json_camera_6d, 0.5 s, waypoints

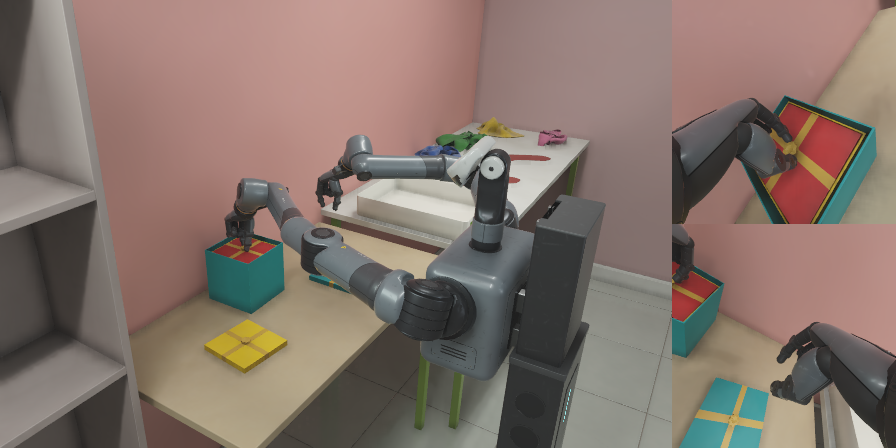R -19 -62 1832, -1 91 41, -70 -30 65, 16, tips 17 24 123, 26 69 125, 6 43 75, -13 40 66. L -272 59 1735, -1 93 36, 56 31 -77, 9, tips 17 -27 124, 25 -63 125, 6 -44 69, -13 -41 61. Base. Camera 1698, 1 -91 -42
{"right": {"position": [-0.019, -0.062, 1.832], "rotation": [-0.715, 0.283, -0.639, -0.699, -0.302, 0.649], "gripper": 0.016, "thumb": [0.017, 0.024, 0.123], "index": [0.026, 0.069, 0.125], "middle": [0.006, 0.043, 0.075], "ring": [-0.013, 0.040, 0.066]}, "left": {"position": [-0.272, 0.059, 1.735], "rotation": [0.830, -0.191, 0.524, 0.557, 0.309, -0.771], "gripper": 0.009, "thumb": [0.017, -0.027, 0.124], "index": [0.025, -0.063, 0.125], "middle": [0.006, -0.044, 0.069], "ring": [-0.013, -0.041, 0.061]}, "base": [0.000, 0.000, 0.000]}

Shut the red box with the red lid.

{"right": {"position": [-0.020, -0.062, 1.831], "rotation": [-0.714, 0.284, -0.640, -0.700, -0.300, 0.648], "gripper": 0.016, "thumb": [0.017, 0.024, 0.123], "index": [0.025, 0.069, 0.125], "middle": [0.006, 0.043, 0.074], "ring": [-0.013, 0.040, 0.066]}, "left": {"position": [-0.273, 0.072, 1.741], "rotation": [0.830, -0.193, 0.524, 0.558, 0.310, -0.770], "gripper": 0.000, "thumb": [0.017, -0.032, 0.123], "index": [0.025, -0.058, 0.124], "middle": [0.006, -0.044, 0.070], "ring": [-0.013, -0.041, 0.061]}, "base": [0.000, 0.000, 0.000]}
